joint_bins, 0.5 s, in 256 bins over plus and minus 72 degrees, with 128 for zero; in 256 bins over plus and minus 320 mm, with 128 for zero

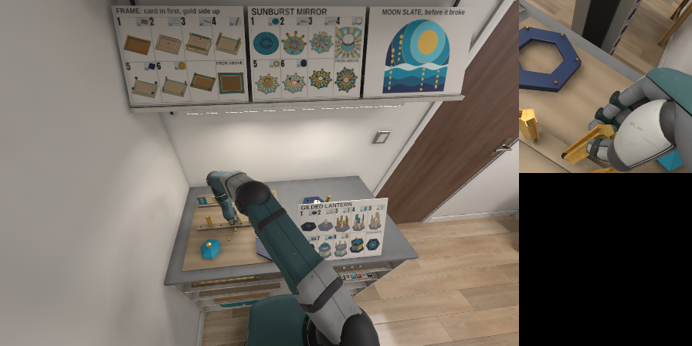R joints -36 65 60 81 -145, 520 298 945, 27 -23 -93, -96 -13 -25, 5, tips 15 38 123, 24 57 125, 7 58 124. Torso joints 748. Base. Camera 23 174 1706, 74 1 -68, 1 -100 0

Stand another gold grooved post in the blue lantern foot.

129 120 132 132 134 0 128 128 128 128 128 128 128 128 128 128 128 128 128
